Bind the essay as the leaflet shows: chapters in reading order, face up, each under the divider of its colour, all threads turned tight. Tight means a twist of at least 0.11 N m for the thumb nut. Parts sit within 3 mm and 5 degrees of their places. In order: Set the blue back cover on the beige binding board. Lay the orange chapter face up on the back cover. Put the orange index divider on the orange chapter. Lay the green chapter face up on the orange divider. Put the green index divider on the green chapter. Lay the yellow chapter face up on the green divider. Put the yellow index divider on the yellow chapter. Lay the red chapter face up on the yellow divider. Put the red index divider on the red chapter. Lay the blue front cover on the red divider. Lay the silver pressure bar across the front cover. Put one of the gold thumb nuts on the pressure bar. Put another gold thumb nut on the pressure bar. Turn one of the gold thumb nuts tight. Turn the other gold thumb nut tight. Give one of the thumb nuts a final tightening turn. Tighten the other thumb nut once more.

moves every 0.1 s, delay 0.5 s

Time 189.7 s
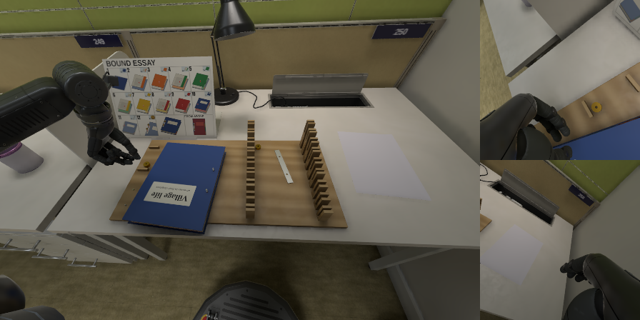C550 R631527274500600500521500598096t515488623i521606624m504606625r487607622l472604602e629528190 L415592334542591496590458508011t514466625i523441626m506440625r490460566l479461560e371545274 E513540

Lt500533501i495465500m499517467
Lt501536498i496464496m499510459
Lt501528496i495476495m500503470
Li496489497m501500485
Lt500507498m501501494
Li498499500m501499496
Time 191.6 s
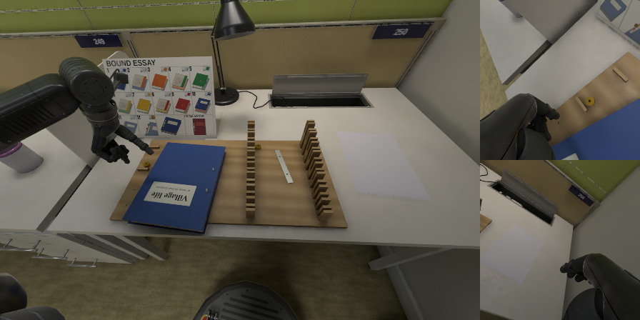C550 R631527274500600500521500598096t515488623i521606624m504606625r487607622l472604602e629528190 L421590334538592489591461488057t515503625i515406627m506456574r490460566l479461560e374544278 E513540

L536492503504531502500t500495499i499498500
L536494503505532501500t500490497i500505501m500500498r500500499l500500499
L536496503505532500500t500498496i500505497m500501500r500500501l501500500
L537496502505531500500t500499494i500508491m500500501
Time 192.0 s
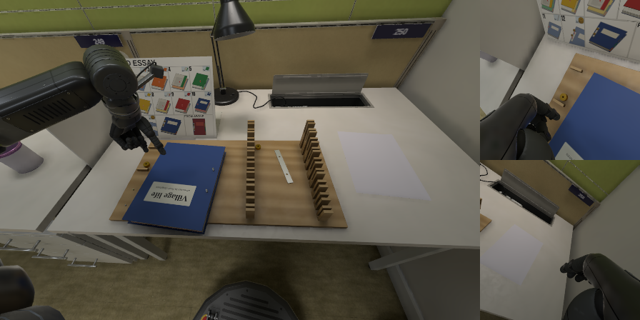C550 R631527274500600500521500598096t515488623i521606624m504606625r487607622l472604602e628528190 L436584336524594477577467446051t515498624i516408626m506456574r490460566l479461560e380541287 E513540

L537496502505531500500t500501495i500504491m500500501r500500501e515494512
L537496502505531500500t500496491i500503492
L538496503505532500500t500495492i500503492
L539497502505531500500t500498499i500502500r500500499
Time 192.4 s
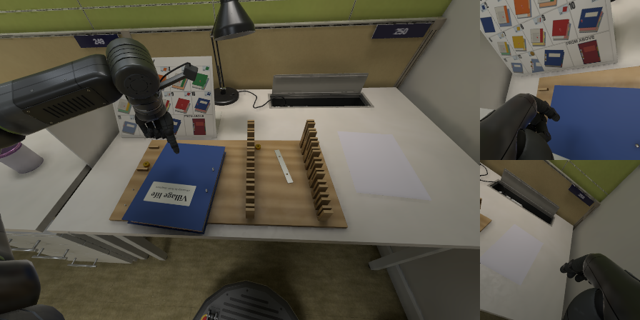C550 R631527274500600500521500598096t515488623i521606624m504606625r487607622l472604602e628528190 L453582337508597476539474412041t515491620i515413625m506457574r490460566l479461559e386539293 E513540

L542498502504531498500t500494499i501506499m500500498r500500498l500500498
L546499503504532497500t501496495i501504494m500500499r499500500l499500500
L548501504503531496500i501502493m500500501e524503515
L551502504503531495500i500500495m500500501r500500501l500500501e526503515
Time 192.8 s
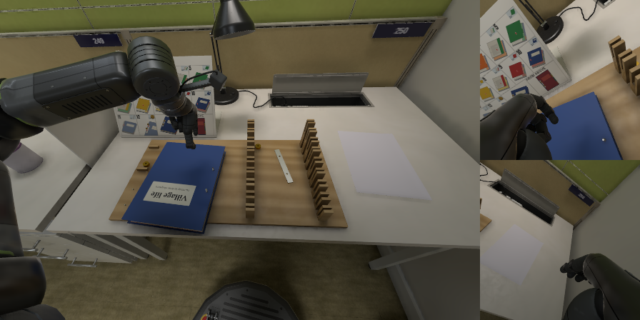C550 R631527274500600500521500598096t515488623i521606624m504606625r487607622l472604602e628528190 L469580339497598481495481402034t515487611i515419613m506456574r490460566l479461560e393537299 E513540

L552502503503531495500t500497499i500503499
L551502503503532495500r500500499
L552502504503532495500t500494499i501506499m500500497r500500498l500500498
L551503504503531495500t501497500i501503500m500500501r500499500l501500500
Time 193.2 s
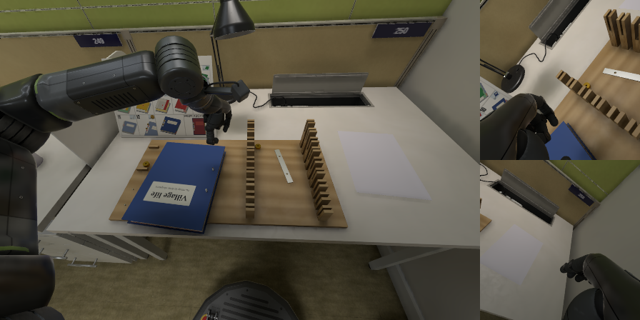C550 R631527274500600500521500598096t515488623i521606624m504606625r487607622l472604602e628528190 L487581340493599488455486412028t516483607i516423608m506457574r490460566l478461559e402538305 E513540

L548505504503530495500t501498500i501504500m500500501r500500501
L544511503502527496500i500503501l500500501e538514509
L533524502502520497500t500499500e530517506
L522537501501514497500i500501500e520524503
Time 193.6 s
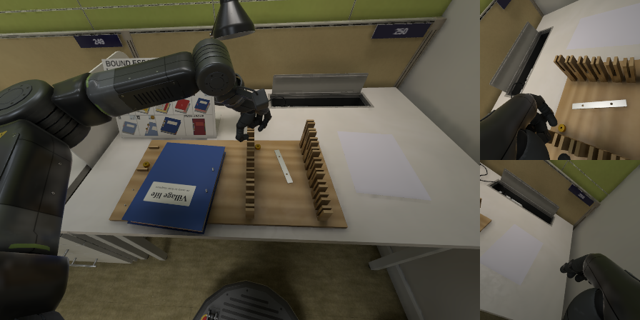C550 R631527274500600500521500598096t515488623i521606624m504606625r487607622l472604602e628528190 L510582343495600495419493441023t516479606i517427607m506456573r490460565l479461559e416542312 E513540

L509550501500507498500t500496499i501504498m500500498r500499498l500500498e509530500
L501556501t500500501i500501500m500500499r500499500l501500500e502531498
L499554499t500500501i499499501m500500501e501528498
L499542499i499498501m500500501r500500501
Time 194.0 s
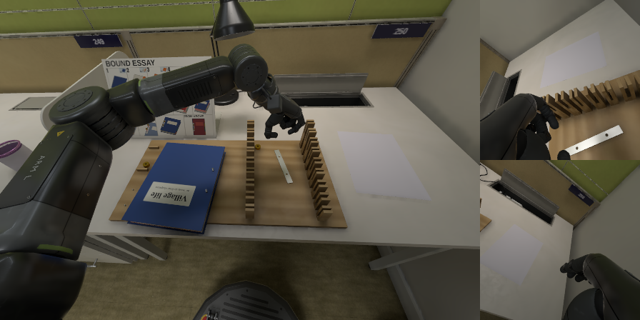C550 R631527274500600500521500598096t515488623i521606624m504606625r487607622l472604602e628528190 L528588344498600500403498477018t517477606i517431608m506456574r490460566l479461560e432548316 E513540

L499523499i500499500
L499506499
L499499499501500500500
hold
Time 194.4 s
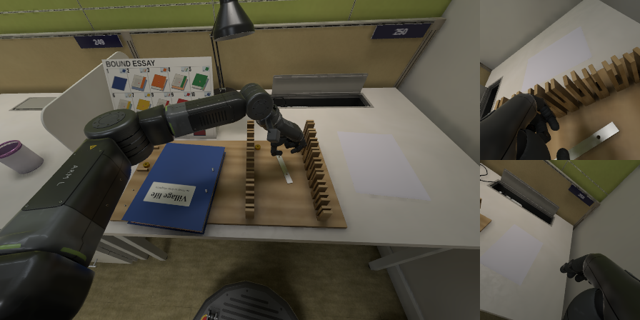C550 R631527274500600500521500598096t515488623i521606624m504606625r487607622l472604602e628528190 L531612345500600499401500483016t517476607i517432608m506457574r490459566l479461559e434560316 E513540

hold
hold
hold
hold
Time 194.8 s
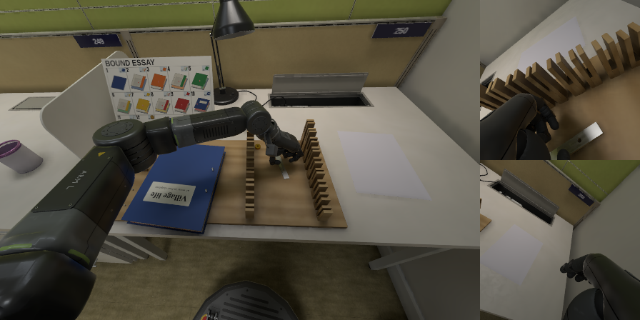C550 R631527274500600500521500598096t515488623i521606624m504606625r487607622l472604602e628528190 L531616345500600500401500483017t517476607i517431608m506456574r490459566l479461560e434563316 E513540

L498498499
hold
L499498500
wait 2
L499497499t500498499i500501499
